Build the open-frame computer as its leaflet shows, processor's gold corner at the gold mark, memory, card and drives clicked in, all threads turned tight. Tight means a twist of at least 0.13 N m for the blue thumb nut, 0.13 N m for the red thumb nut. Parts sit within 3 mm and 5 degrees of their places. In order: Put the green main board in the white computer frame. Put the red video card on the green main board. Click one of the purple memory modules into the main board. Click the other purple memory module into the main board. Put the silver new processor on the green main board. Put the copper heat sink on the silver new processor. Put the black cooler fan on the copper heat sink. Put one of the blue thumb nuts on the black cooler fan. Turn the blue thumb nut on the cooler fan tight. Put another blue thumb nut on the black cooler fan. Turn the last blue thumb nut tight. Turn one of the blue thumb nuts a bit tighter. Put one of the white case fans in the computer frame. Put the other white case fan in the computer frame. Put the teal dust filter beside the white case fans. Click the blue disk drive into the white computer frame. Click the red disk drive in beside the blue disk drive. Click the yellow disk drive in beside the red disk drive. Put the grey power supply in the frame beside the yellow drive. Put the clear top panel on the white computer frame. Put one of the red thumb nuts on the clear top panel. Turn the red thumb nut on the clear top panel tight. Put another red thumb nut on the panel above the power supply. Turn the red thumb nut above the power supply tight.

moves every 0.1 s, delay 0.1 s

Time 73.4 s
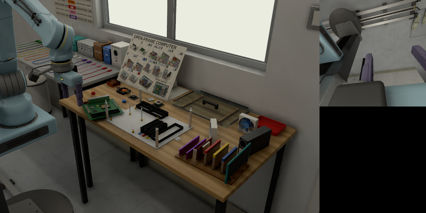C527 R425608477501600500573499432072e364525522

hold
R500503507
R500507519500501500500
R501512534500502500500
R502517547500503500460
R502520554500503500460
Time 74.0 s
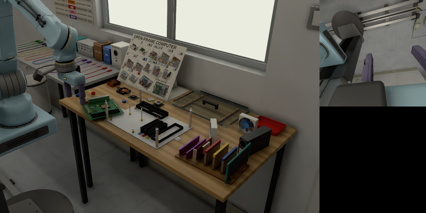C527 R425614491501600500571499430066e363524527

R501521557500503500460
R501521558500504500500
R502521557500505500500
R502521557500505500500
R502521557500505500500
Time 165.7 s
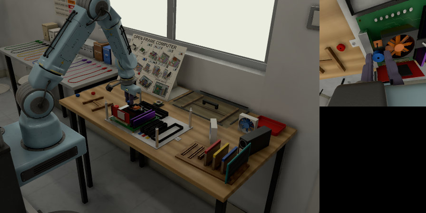C527 R464664582501600501551500414022e438545545

R505500501500558500500
R505500500500558500500
R505500498500559500500
R505500497500558500500
R504500497500551500500
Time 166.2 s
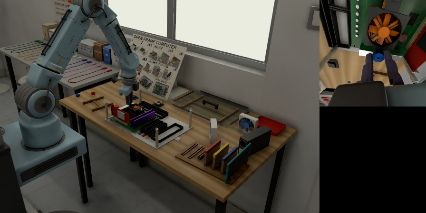C527 R467665582501600500447501415022e430545554

R502500497500544500500
R501500498500531500500
R501500499500516500510
R500500502500488500506
R499500505500459500500e513498487
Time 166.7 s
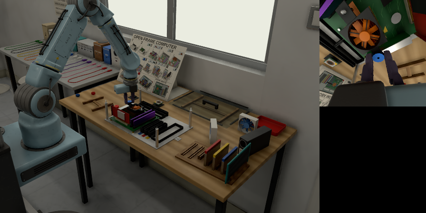C527 R468665581501600500410501457025e428546557

R497500505500444500500e515498484
R496499503500441500500
R494500502500441500500
R494500501500442500500
R493500500500441500500
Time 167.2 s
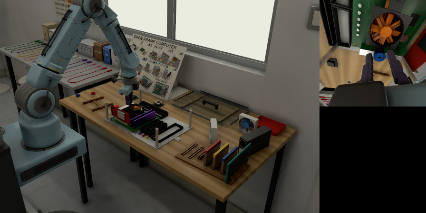C527 R465664583501600501491501400028e435545549

R493500499500441500500
R494500497500443500500
R495501495500442500500
R496500494500442500500
R497500494500442500500
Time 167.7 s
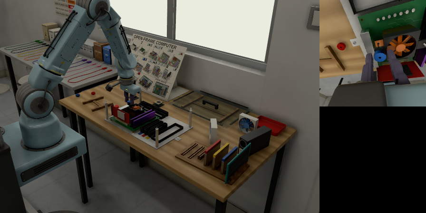C527 R462665581500600501585500448028e442545540

R499500494500442500500
R500500494500442500500e517505481
R502500494500443500500e517505481
R503500494500444500500e516506482
R503501495500450500500e514506484
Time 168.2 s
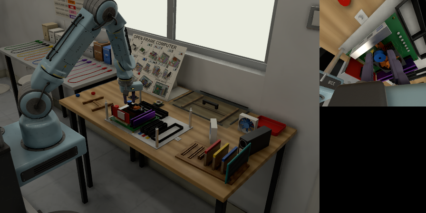C527 R462664578500600501586500551028e450548531

R503500496500457500500e512506487
R503500499500468500500e509505491
R503500501500479500500
R502500501500489500500
hold
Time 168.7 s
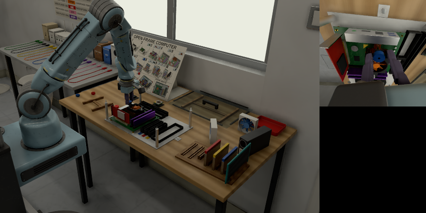C527 R464664577500600500539500592028e454550527

hold
R499500502500523500490
R497500503500547500500
R496500505500557500500
R497500505500558499500
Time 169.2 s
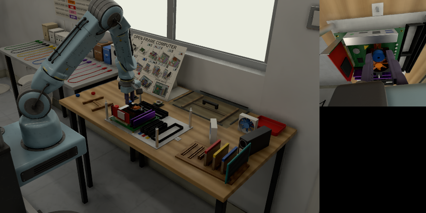C527 R463665578500600500574500567022e450548531

R498500506500559499500
R499500506500559500495
R500500506501559500500
R501500506500559500500
R503500505500558500500
